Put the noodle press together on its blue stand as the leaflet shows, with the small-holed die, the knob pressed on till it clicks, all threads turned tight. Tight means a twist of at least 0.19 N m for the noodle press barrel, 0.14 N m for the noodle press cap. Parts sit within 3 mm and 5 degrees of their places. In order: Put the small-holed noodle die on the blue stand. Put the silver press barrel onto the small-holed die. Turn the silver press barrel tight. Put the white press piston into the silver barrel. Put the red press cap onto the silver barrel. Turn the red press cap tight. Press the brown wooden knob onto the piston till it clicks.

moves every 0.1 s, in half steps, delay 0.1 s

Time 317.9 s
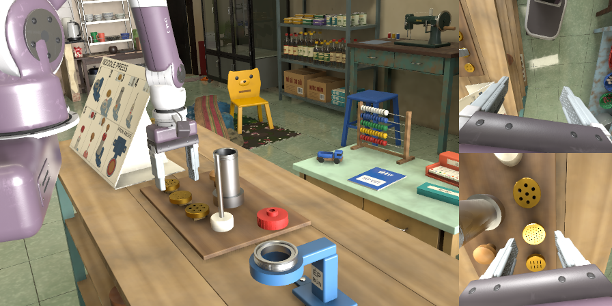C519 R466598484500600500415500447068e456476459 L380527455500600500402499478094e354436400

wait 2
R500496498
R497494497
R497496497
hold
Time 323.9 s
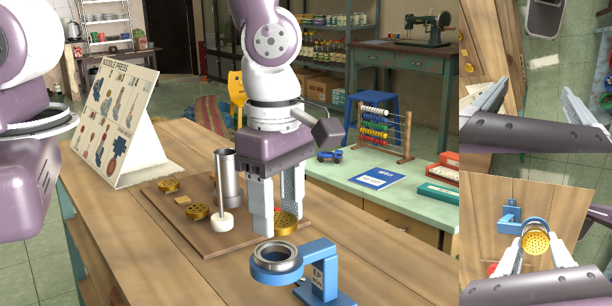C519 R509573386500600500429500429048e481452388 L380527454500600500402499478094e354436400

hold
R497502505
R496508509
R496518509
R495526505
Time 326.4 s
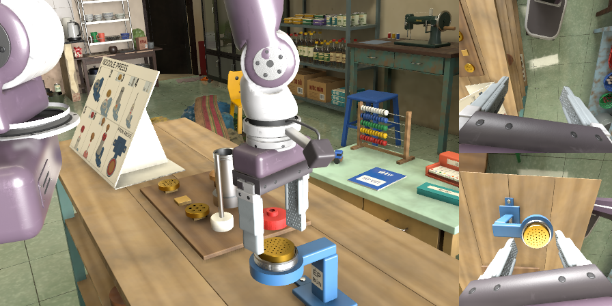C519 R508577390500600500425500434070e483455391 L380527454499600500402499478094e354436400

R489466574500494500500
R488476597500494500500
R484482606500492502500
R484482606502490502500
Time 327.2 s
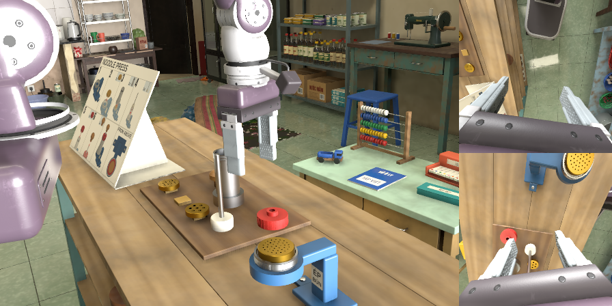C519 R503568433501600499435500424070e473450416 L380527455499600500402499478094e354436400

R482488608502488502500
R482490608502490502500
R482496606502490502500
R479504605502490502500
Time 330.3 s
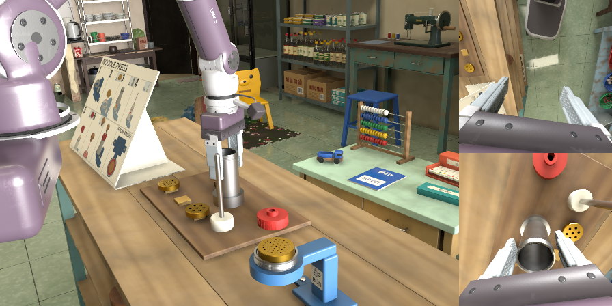C519 R493592483500600500448500414070e471477451 L380527455500600500402499478094e354436400

R498496498500500500460
R500498498500500500460
R500498498500500500490
R500498498500500500490
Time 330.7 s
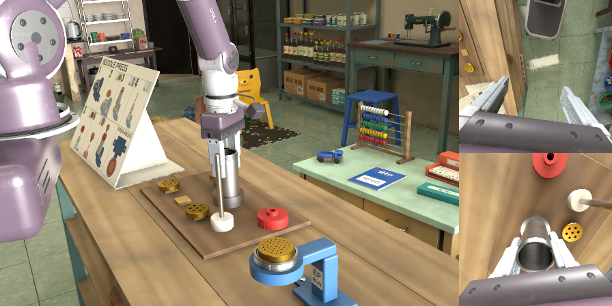C519 R493592482500600500448500414050e471477451 L380527455500600500402499478094e354436400

R500498498500500500490
hold
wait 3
R503480493
R509460486
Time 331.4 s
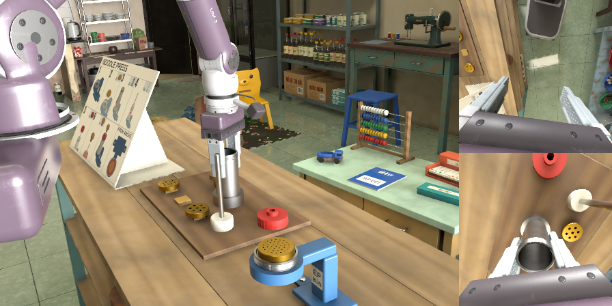C519 R493592482500600500448500414050e471476450 L380527455500600500402499478094e354436400

R523446464502498500500
R537440441500496500500
R541440424500494500500
R537446414500492500500
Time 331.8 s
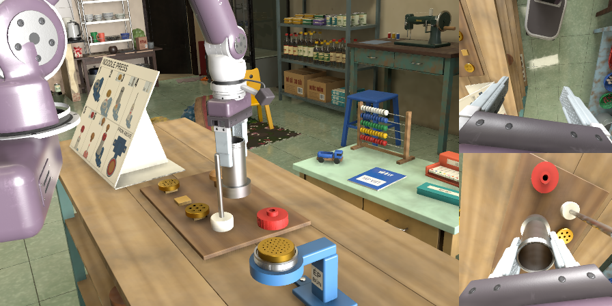C519 R499581473500600501450500413050e473466440 L380527455500600499402499478094e354436400

R527454408498492498500
R520458402498492498500
R513462399500492500500
R509464396500492500500
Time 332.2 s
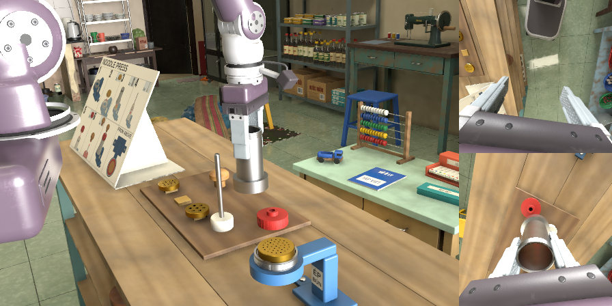C519 R505572453500600501456501410050e474456426 L380527455500600499402499478094e354436400

R506466394498490500500
R504468395498490500500
R505470397498490500500
R504468395498490500500
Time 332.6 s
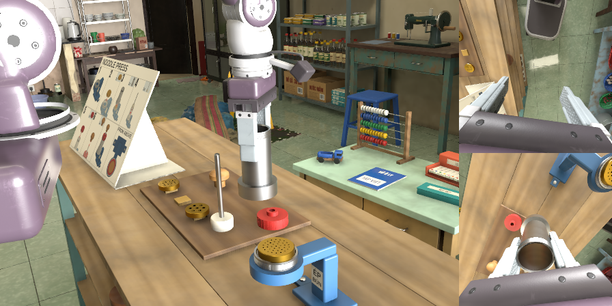C519 R506565430500600501462501407050e473449411 L380527455500600499402499478094e354436400

R504470395498492500500
R504472395498492500500
R504476395498492500500
R505480399498494498500
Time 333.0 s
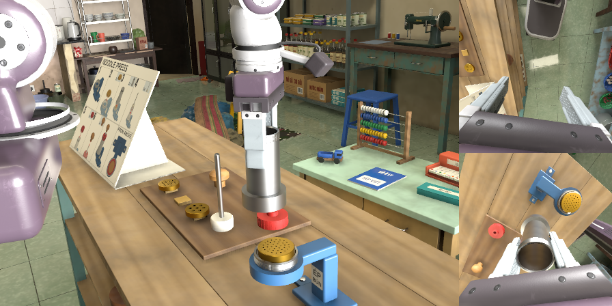C519 R508560407500600501469501405050e470444398 L380527455500600499402499478094e354436400

R504486411498494498500
R501490428
R502492451498496500500
R502494469
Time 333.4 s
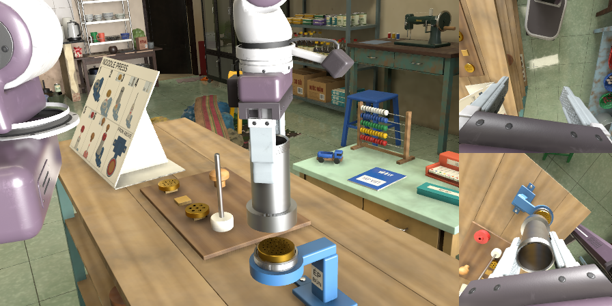C519 R508558390500600501472501404050e469443391 L380527454500600500402499478094e354436400

R499496484
hold
hold
R498496500
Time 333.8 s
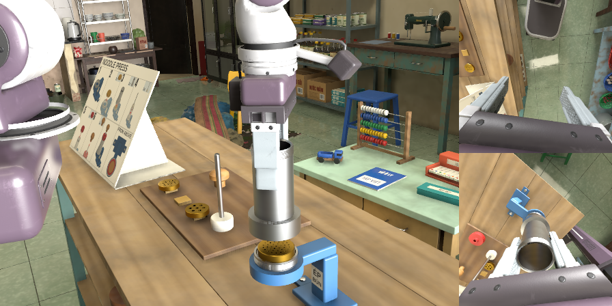C519 R508558387500600500473500404050e469443390 L380527454500600500402499478094e354436400

hold
hold
R498496500
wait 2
R498514502
R499532504
R498532502
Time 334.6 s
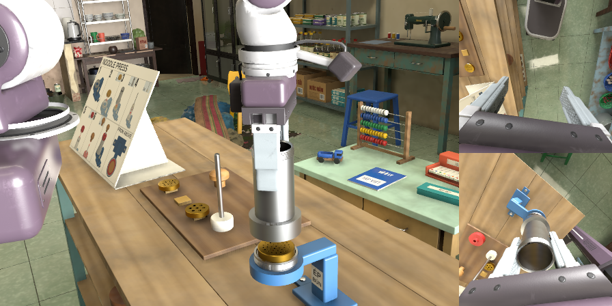C519 R508561387500600500473500404050e472446390 L380527454500600500402500478094e354436400

R498524500
R498516500500508498500
R498510498500516500500
R498504498502518500500
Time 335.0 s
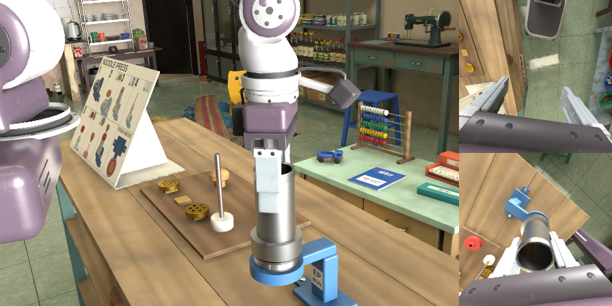C519 R509567388500600500469500405050e476449390 L380527454500600500402499478094e354436400

R498502500500518500500
R498504500500518500500
R498502500500516500500
R500500500500510500500
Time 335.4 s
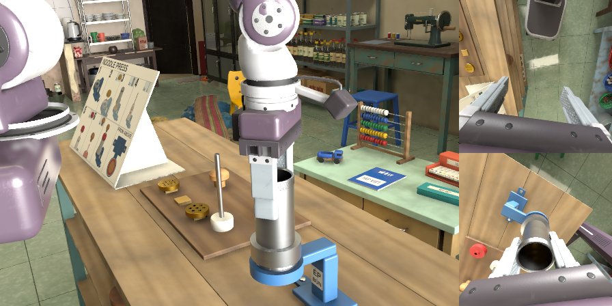C519 R509568388500600500456500410050e477449390 L380527454500600500402500478094e354436400

hold
hold
R498500500500516500500
R498500500500538500500
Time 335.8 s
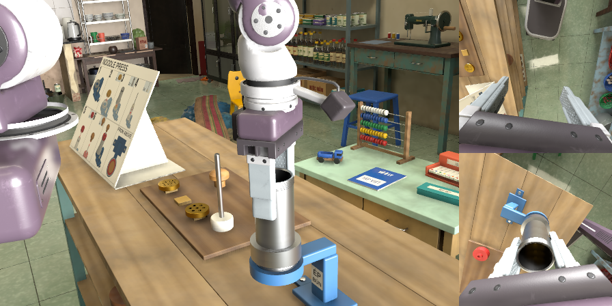C519 R509568388500600500452500412050e477449390 L380527454500600500402500478094e354436400

R498500500500566500500
R498500500500590500500
R498500500500600500500
R498500498500602500500
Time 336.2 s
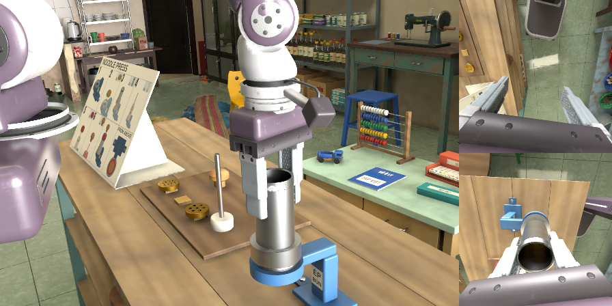C519 R509568388500600500413500451050e476449390 L380527454500600500402499478094e354436400

R498500498500602500500
R498498498500602500500
R496498499500602500500
R496498499500602500500
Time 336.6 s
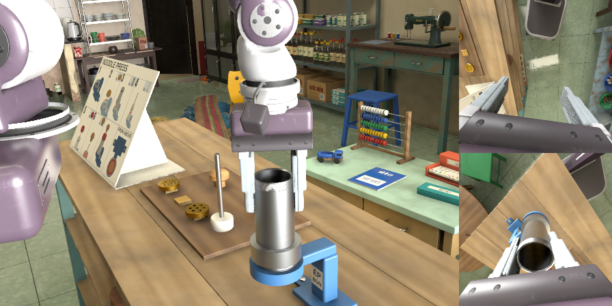C519 R509568388500600500404500528050e476449390 L380527455500600500402499478094e354436400

R496498499500602500500
R496498499500602500500
R496498499500604500500
R496498499500604500500
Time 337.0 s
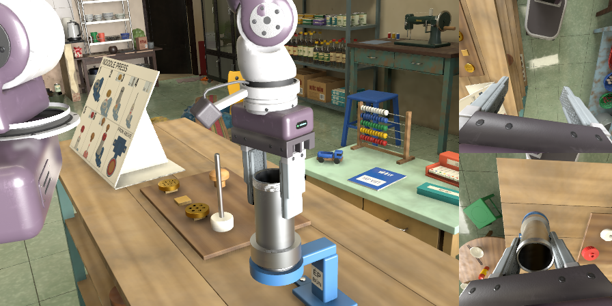C519 R509568388501600500452500588050e476449390 L380527454500600500402499478094e354436400

R496498499500602500500
R496498499500602500500
R496498501500602500500
R496498501500602502500
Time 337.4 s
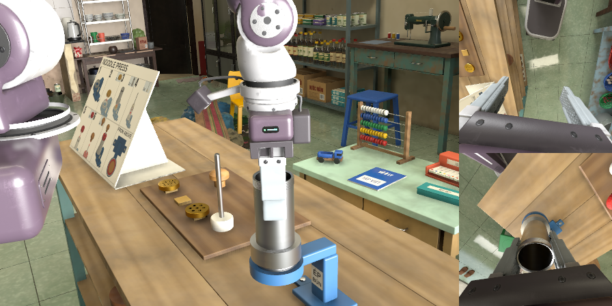C519 R509568388501600500529500596050e476449390 L380527454500600500402499478094e354436400

R496498501500602502500
R496498501500602502500
R496498501500604502500
R496498501500602502500
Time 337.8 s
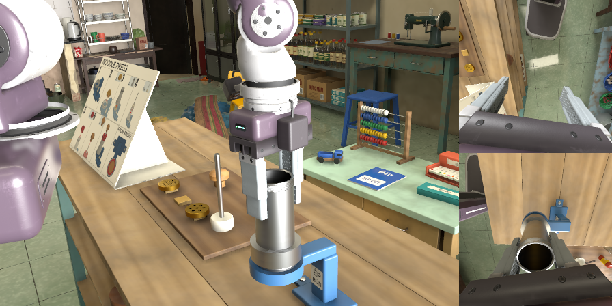C519 R509568388500600500588500547050e476449390 L380527454500600500402499478094e354436400

R496498501500602502500
R496496501500602500500
R496496501500602500500
R496496501500604500500
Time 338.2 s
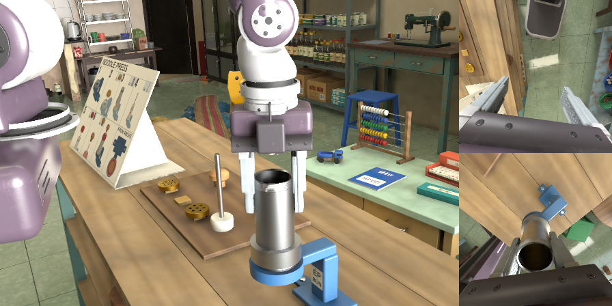C519 R509568388500600499595500470050e476449390 L380527454499600500402499478094e354436400

R496496501500602500500
R496496501502602500500
R496496501502602500500
R496496501500596500500
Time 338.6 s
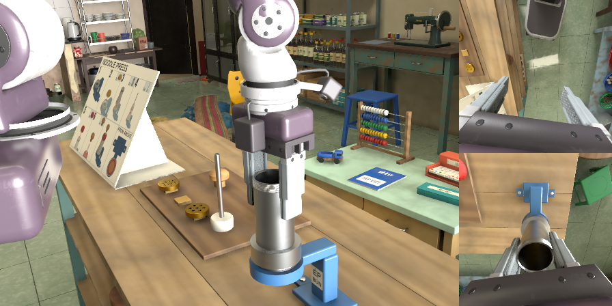C519 R509568388500600500546500411050e476450390 L380527454499600500402499478094e354436400

R498496500500560500500
hold
hold
hold
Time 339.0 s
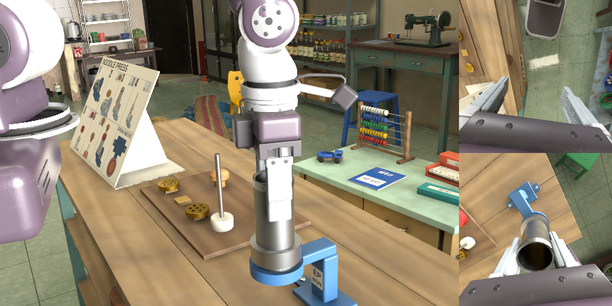C519 R509568388500600500511500401050e476450390 L380527454500600500402499478094e354436400

R498498500500500500512
hold
hold
hold
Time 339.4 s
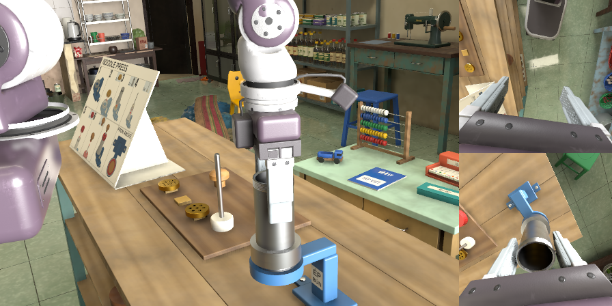C519 R509568388500600500511500401062e476450390 L380527454500600500402499478094e354436400

R498498500502476500500
R498498498502430500500
R498498498500400500500
R498498498500392500500
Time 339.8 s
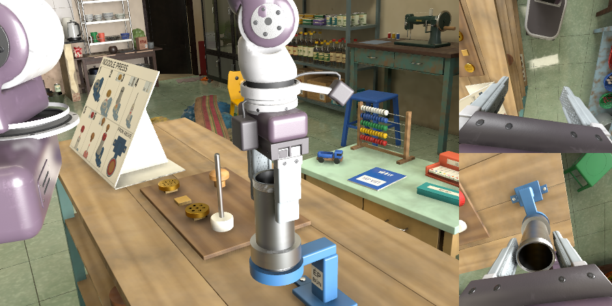C519 R509568388499600500554500416062e476450390 L380527454500600500402499478094e354436400

R498498500500392500500
R498498500500392500500
R498498500500392500500
R498498498502392500500
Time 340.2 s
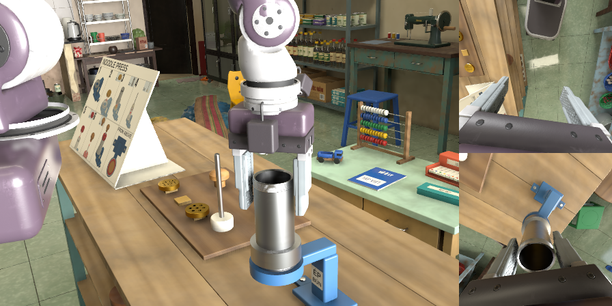C519 R508568388499600499599500483062e476450390 L380527454500600500402499478094e354436400

R498500498502390500500
R498500498500392500500
R498498500500392500500
R498498500500392500500
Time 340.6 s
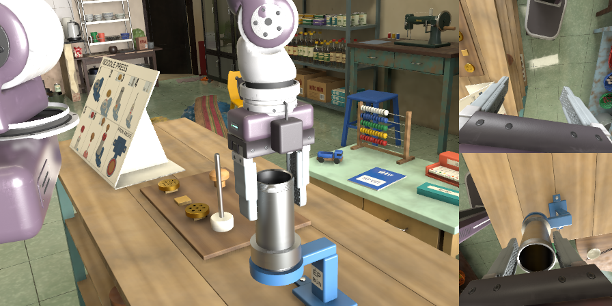C519 R508568388500600500578500562062e476450390 L380527454500600500402499478094e354436400

R498498498500392500500
R498498498500392500500
R498498500500392500500
R498498500500392500500
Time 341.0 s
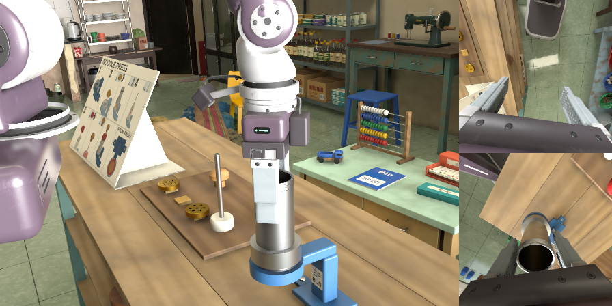C519 R508568388500600500507500600062e476450390 L380527454500600500402499478094e354436400

R500498498500390500500
R500498498500390500500
R498498500500392500500
R498498500500392500500
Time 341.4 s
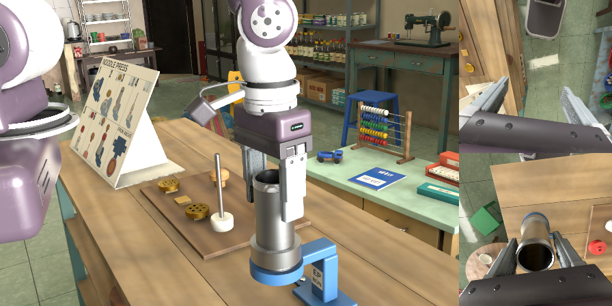C519 R509568388500600500430500572062e476450390 L380527454500600500402499478094e354436400

R498498500500392500500
R498498498500392500500e506498499
R498500498500408500500
R498502500500436500500
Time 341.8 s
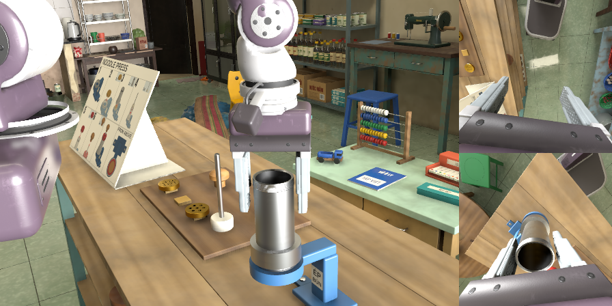C519 R508568388500600500400500501062e477449390 L380527454500600500402499478094e354436400

R498500500500464500500
hold
R498498498
hold
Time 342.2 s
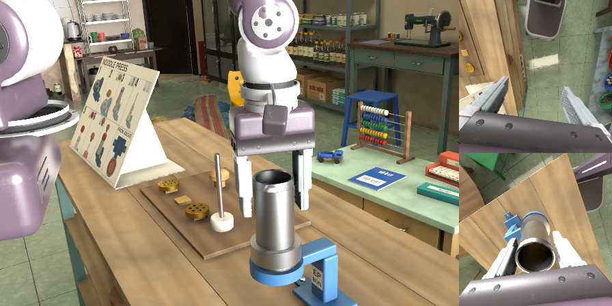C519 R508569388500600500401500485062e477450390 L380527454500600500402499478094e354436400

R498498500500500498478
hold
hold
hold
R496498499500526500500
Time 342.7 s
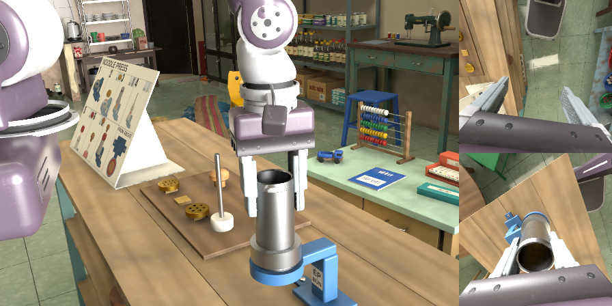C519 R509569388500600500401500485050e477449390 L380527454500600500402499478094e354436400

R496498499500570500500
R496498499500598500500
R496498499500608500500
R496498499500610500500
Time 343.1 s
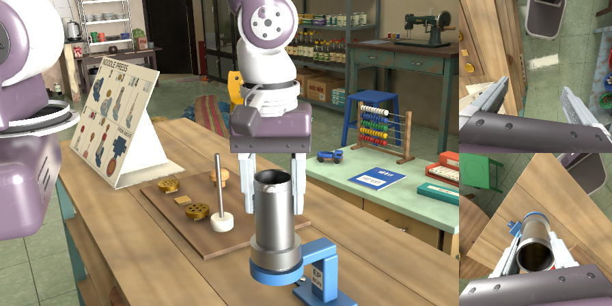C519 R509569388500600500408500540050e477450390 L380527454499600500402499478094e354436400

R496498499500610500500
R496498499500610500500
R496498499500608500500
R496498499500610500500
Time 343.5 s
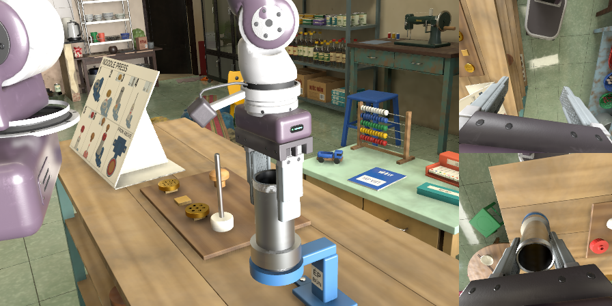C519 R509569388500600500468500595050e477450390 L380527454500600500402499478094e354436400

R496498501500610500500
R496498501500608500500
R496498501500610500500
R496496501500610500500
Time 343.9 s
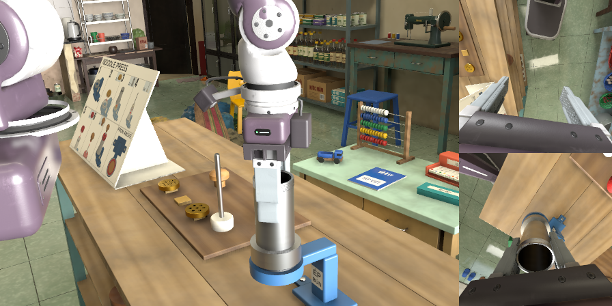C519 R509569388500600500549500587050e477450390 L380527454500600500402499478094e354436400

R496496501500610500500
R496496501500610500500
R496496501500608500500
R496496501500610500500
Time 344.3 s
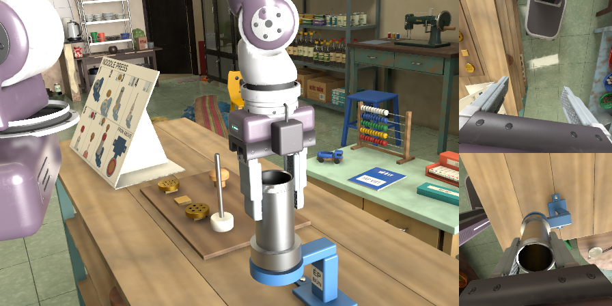C519 R509569388500600500598500522050e477450390 L380527454500600500402499478094e354436400

R496496501500610500500
R496496501500608500500
R496496501500608500500
R496496501500584500500
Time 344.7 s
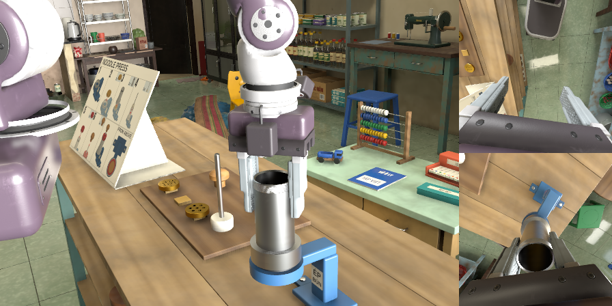C519 R509569388500600500582500443050e477450390 L380527454500600500402499478094e354436400

R496496501500540500500
R496496501500510500500
hold
hold
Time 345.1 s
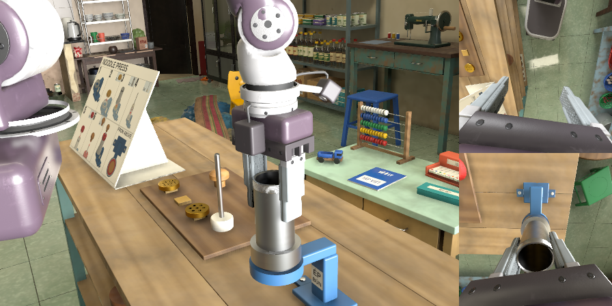C519 R509569388500600500563500422050e477450390 L380527454500600500402499478094e354436400

R496496501500500500512
hold
hold
hold
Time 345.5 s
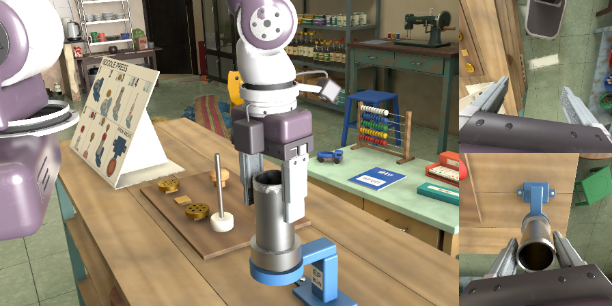C519 R508569388500600500563500422062e477450390 L380527454500600500402500478094e354436400

R500498500500476500500
R500498500500432500500
R500498498500400500500
R498498498500392500500
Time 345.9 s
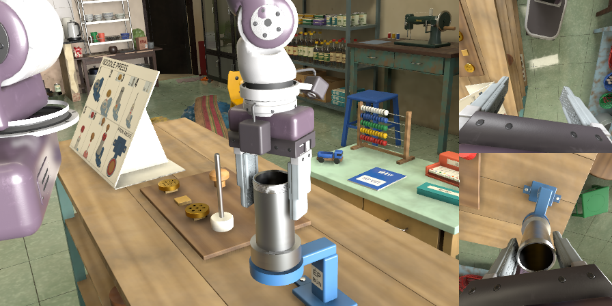C519 R509569388500600500591500458062e477450390 L380527454500600500402499478094e354436400

R498498498500392500500
R498498500500392500500
R498500500500392500500
R498500498500392500500
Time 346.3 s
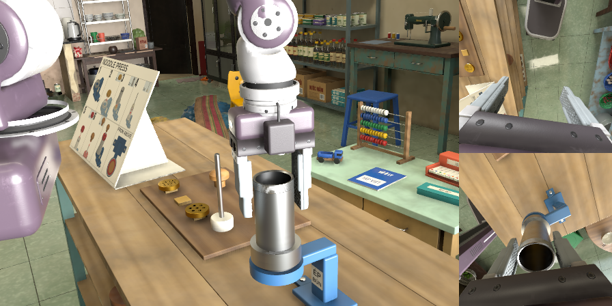C519 R509569388500600500592500539062e477450390 L380527454500600500402499478094e354436400

R498498498500392500500
R498498500500390500500
R498498500500392500500
R498498498500392500500
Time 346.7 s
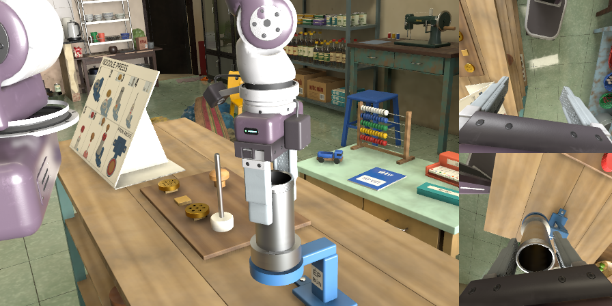C519 R508569388500600500533500594062e477450390 L380527454500600500402499478094e354436400

R498498498500392500500
R498498500500392500500
R498498500500392500500
R498498498500392500500
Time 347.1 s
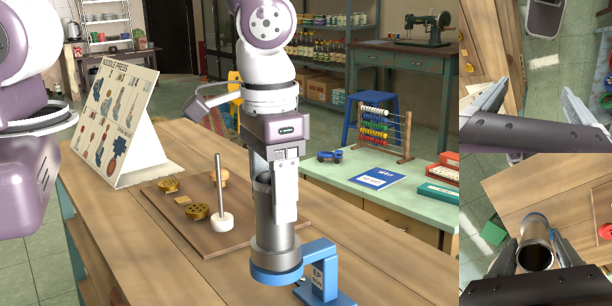C519 R508569388500600500452500588062e477450390 L380527454500600500402499478094e354436400

R498498498500392500500
R498498500500392500500
R498498500500392500500
R498498498500392498500
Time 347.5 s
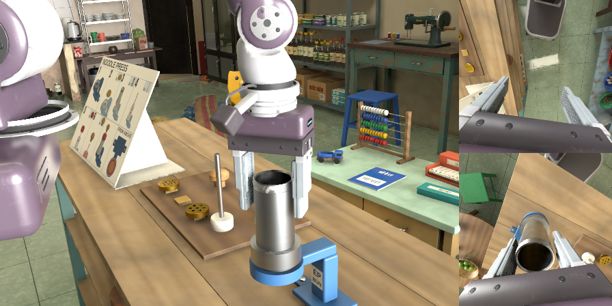C519 R508569388500600500403500524062e477450390 L380527454500600500402499478094e354436400

R498500498500408498500
R498500500500436500500
R498500500500464500500
R500500498500486500500
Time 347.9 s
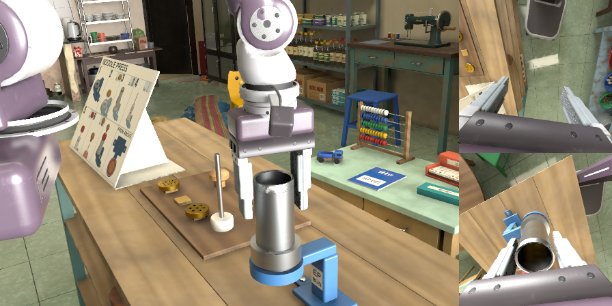C519 R508569388500600500404500472062e477450390 L380527454500600500402499478094e354436400

hold
R498498500
R498498500500502498478
hold
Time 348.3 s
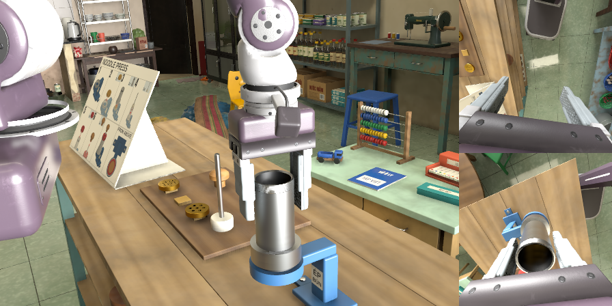C519 R509569388500600500404500471061e477450390 L380527454500600500402499478094e354436400

R498498498500500500500
hold
R496498499500526500500
R496498499500570500500
